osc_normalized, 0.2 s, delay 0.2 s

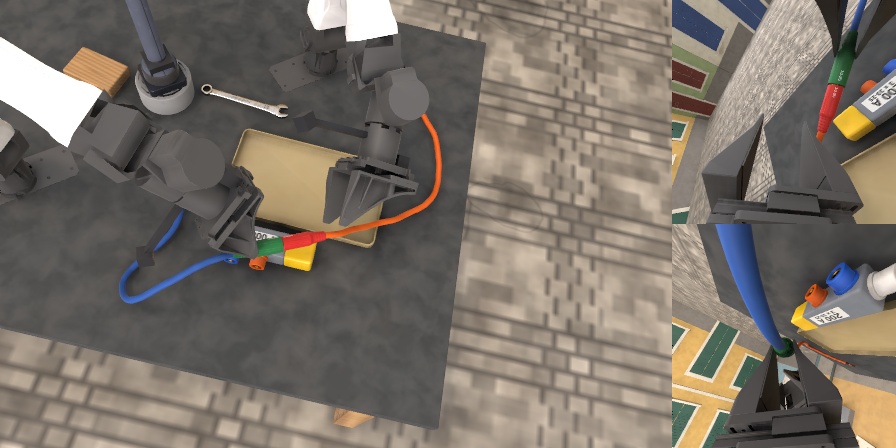R 399 -20 117, 45 59 -67, -86 10 -50, 23. L 431 107 165, 69 -61 -39, -55 -10 -83, 51. Camera 680 -115 867, -31 28 -91, 49 86 10

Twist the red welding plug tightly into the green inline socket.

[-0.094, 0.165, -0.067, 0.153, 0.107, 0.090, 0.64, 0.177, 0.147, 0.039, 0.004, -0.003, 0.074, -0.35]
